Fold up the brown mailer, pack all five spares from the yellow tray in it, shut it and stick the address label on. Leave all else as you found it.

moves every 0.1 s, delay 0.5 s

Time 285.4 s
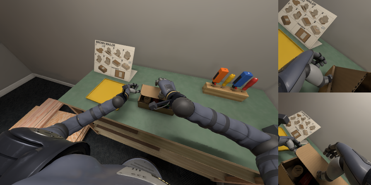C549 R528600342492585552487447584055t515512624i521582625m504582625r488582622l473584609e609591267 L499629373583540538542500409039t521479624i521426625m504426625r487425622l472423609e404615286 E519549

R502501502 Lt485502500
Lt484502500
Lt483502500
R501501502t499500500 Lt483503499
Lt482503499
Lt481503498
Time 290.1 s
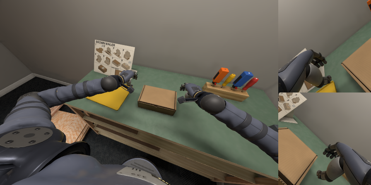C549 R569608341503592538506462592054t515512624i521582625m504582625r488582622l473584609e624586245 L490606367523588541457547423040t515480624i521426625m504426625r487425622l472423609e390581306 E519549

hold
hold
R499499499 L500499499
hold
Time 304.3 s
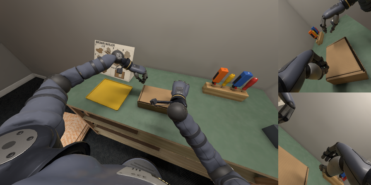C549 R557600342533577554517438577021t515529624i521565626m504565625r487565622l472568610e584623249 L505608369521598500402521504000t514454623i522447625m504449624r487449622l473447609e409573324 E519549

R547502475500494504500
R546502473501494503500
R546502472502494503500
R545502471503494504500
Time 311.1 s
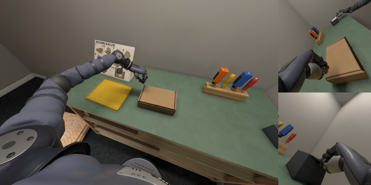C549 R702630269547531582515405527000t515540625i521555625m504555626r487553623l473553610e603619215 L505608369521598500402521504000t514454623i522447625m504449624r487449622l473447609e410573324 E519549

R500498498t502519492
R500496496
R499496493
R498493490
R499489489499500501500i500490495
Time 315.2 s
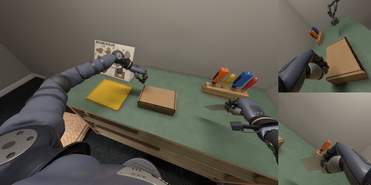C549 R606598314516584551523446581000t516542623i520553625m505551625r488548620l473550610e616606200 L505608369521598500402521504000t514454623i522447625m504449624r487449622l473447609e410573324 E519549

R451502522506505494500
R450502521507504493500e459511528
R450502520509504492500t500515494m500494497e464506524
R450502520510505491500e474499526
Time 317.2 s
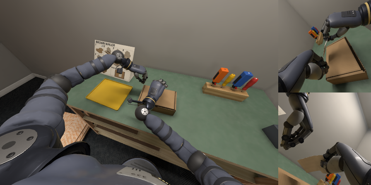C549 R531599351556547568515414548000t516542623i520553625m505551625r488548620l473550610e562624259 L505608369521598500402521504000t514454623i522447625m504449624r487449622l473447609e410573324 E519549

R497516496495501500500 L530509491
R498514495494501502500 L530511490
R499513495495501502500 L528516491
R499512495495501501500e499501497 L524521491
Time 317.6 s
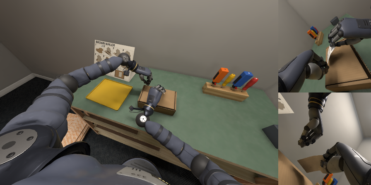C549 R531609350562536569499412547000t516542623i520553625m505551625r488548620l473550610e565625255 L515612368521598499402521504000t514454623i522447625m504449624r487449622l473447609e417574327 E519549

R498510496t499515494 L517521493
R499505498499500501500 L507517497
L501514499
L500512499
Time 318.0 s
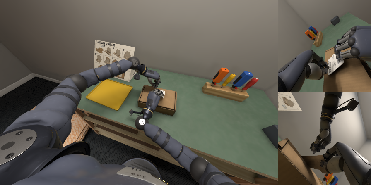C549 R531617348564540566499415553000t516542623i520553625m505551625r488548620l473550610e564627253 L529616365521598499402521503000t514454623i522447625m504449624r487449622l473447609e426577330 E519549

L500509500
hold
L500507500
hold
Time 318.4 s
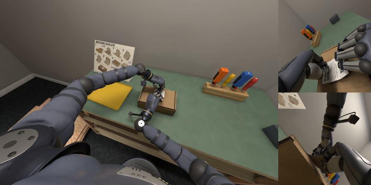C549 R530622346564544564500418557000t516542623i520553625m505551625r488548620l473550610e563627251 L536625362521598499402521503000t514454623i522447625m504449624r487449622l473447609e432581330 E519549

hold
L501501501500500500500
hold
hold
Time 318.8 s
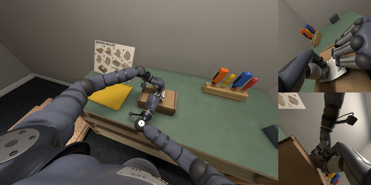C549 R530622347563544564500418557000t516542624i520553625m505551625r488548620l473550610e563628252 L536627362521598500402521503000t515453622i522447626m504449624r487449622l473447609e432582330 E519549

hold
hold
L500500500
hold
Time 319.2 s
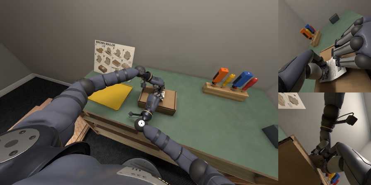C549 R530622347563544564500418557000t516542624i520553625m505551625r488548620l473550610e563628252 L536627362521598500402521503000t515453622i522447626m504449624r487449622l473447609e432582330 E519549

hold
hold
Rt499512495i500491496m500495497 Lt503484493i498512495
Rt499504499i500496499m500498499 Lt502491496i499507497m500500499r500497500l499496500
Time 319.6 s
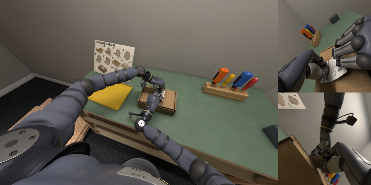C549 R530622346563544564500418557000t516542624i520553625m505551625r488548620l473550610e563627251 L536627362522598500402522503000t515453622i522447626m504449624r487449622l473447609e432582329 E519549

Rt500499500i500501500m500501500r500501500l500501500 Lt501506500i500496499m500491500r500491500l499490500
Rt500498500i500502500m500502500r500502500l500502500 Lt501518502i500486501m500489501r501489500l499486500
Rt500497500i500503500m500503500r500504500l500504500 Lt500519502i500487500m500490500r500488500l500488500
Rt500496500i500504500m500504500r500505500l500505500 Lt500518502i499492500m500491501r500492500
Rt499488500i500510500m500512500r500514501l500513500 Lt499515502
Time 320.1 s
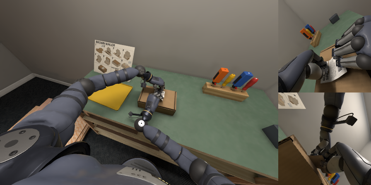C549 R530622346563544564500418557000t516542624i520553625m504551625r488548620l473550610e563627251 L536627362521598500402521503000t515453622i522447626m504449624r487449622l473447609e432582329 E519549

Rt499487500l500510500 Lt499514502
Rt499488500i501506500r500510501 Lt499514502
Rt498492500l499506500 Lt499514502
R499499499t498495500
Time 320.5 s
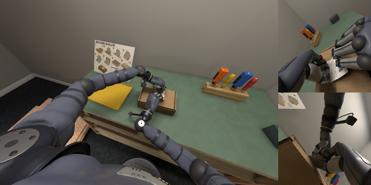C549 R530622346563544564501417557000t516540624i520555625m504553625r488550620l473552610e563628252 L536626362522598500402522503011t516463623i521435626m504439625r488437622l472434610e432582330 E519549

R497499491 Lt499511502
R495499482t498499500 Lt498510502
R497495479498499502500t497501500
R503490480496497504500t498504500 Lt495507501
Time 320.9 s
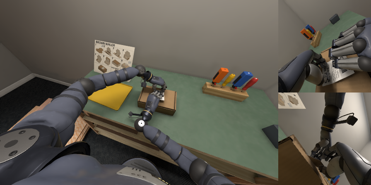C549 R530622346563544564501417557023t516527624i520564625m504565625r488564621l473563610e563628252 L536626362522598500402522503022t516471623i521434625m504433625r487433622l472431609e432582330 E519549

R518485487492494509500t500505500 Lt495507501
R531480492488490514500e535498487 L500506502500500501500t495506501
R539478495487488516500e543493489 L501506503500501511500
R543480496487488516500e545489490 L502505504500501520500t495505501
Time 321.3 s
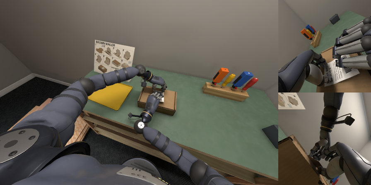C549 R529622343564544564500417556027t516523624i521565625m504565625r488565621l472568610e563628249 L536625362522598500402522503027t519476624i521434625m504433625r487433622l472431609e432582330 E519549

R547484500488489515500e547484491 L500505497500500517500t495506501
R548487504489490514500e549479492 L496504487t496504500
R546488507490491512500e548474492 L491504481501500502500t499502500
R544491509490492511500 L490504478t501499499
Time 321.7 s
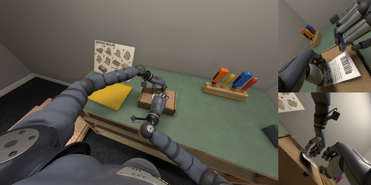C549 R536616336551559563505425566023t515527624i521565625m504565625r488565621l472568610e573629244 L537625362521598500402521503027t517476625i521434625m504433625r487433622l472431609e433582330 E519549

R546494512491493511500 L492504477t502496499
R546496513493494510500 L494503478t504496499
R530498509496496506500 L495503478t504497500
R510500503 L494500478t503492499i500503500m500501500
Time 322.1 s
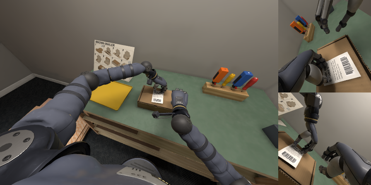C549 R554609336525578557509440579022t515528624i521565625m504565625r488565621l472568610e592622239 L535626360500600500400500503031t511479625i521434625m504433625r487433622l472431609e438575333 E519549

R499500500 L493485485499500500500t502487497i500506498m500502499
L493466495t501500500i500499500m500499500
L486461503500497498500m500499500
L475467507500494497500e471483495
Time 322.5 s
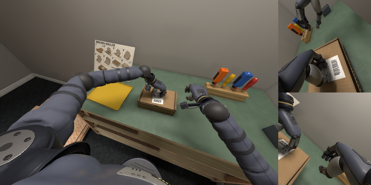C549 R574606340506588548508452587022t515528624i521565625m504565625r488565621l472568610e611610235 L532627351500600501400500503028t512476624i521434625m504433625r487433622l472431609e432576332 E519549

L464476509500493496500e463485490
L458482511500492496500
L455488511500491495500
L455493511500491495500
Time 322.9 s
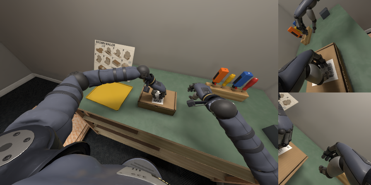C549 R576606341504588547507453588022t515528624i521565625m504565625r488565621l472568610e613609235 L530620346500600501400500503016t515467623i521438624m504435625r487433622l472431609e428573331 E519549

L456496511500491495500
L458497511500492496500
L472499507500495498500
L490500503500498499500
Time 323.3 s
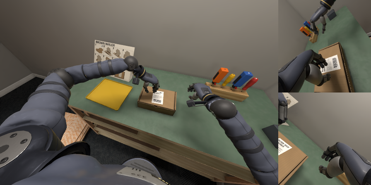C549 R576606341504588547507453588022t515528624i521565625m504565625r488565621l472568610e612609235 L516609349506600502400506492025t515473624i521434625m504433625r487433622l472431609e413567327 E519549

hold
hold
hold
hold
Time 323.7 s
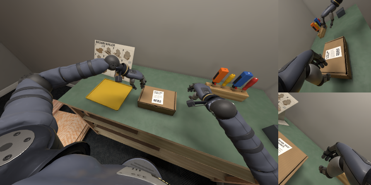C549 R576606341504588547507453588022t515528624i521565625m504565625r488565621l472568610e612609235 L497606354513599503403513479025t515473624i521434625m504433625r487433622l472431609e395566316 E519549

hold
L500499499
R500499500
hold
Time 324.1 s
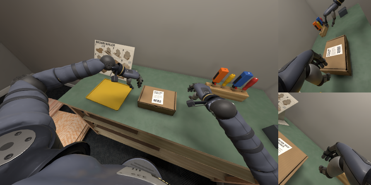C549 R576606341504588547507453588022t515528624i521565625m504565625r488565621l472568610e612609235 L494606355514599503404514477025t515473624i521434625m504433625r487433622l472431609e393566314 E519549

hold
hold
hold
hold
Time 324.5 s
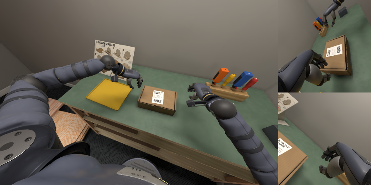C549 R576606341504588547507453588022t515528624i521565625m504565625r488565621l472568610e612609235 L494606355514599503404514477025t515473624i521434625m504433625r487433622l472431609e393566314 E519549

hold
hold
hold
hold
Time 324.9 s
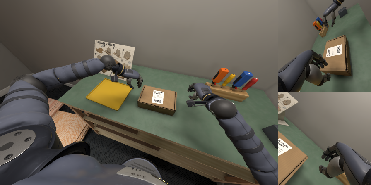C549 R576606341504588547507453588022t515528624i521565625m504565625r488565621l472568610e612609235 L494606355514599503404514477025t515473624i521434625m504433625r487433622l472431609e393565314 E519549

hold
hold
hold
hold
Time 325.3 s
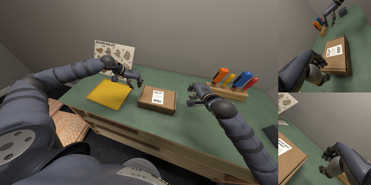C549 R576606341504588547507453588022t515528624i521565625m504565625r488565621l472568610e612609235 L494606355514599503404514477025t515473624i521434625m504433625r487433622l472431609e393565314 E519549

done
